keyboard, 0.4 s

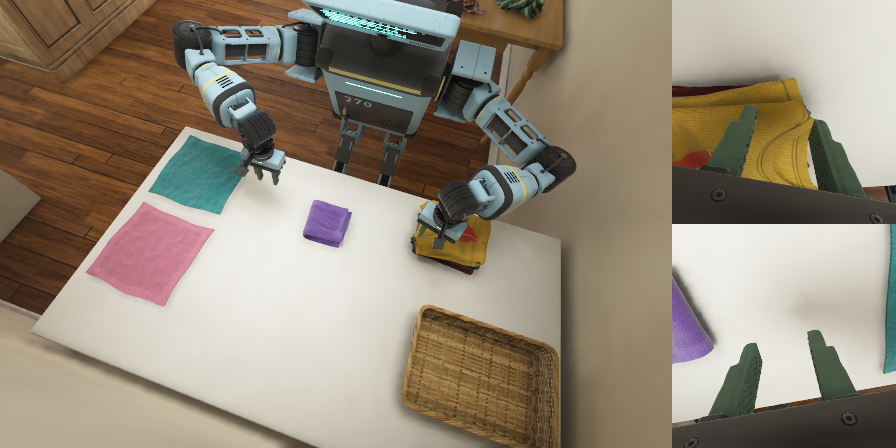R -165 813 577, -1 100 1, -95 -1 31, 40. L 310 823 392, -1 100 0, -81 -1 59, 45. Base. Camera 969, 4 88 46, 100 -5 0

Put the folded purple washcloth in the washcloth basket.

L> a39 w14 q3
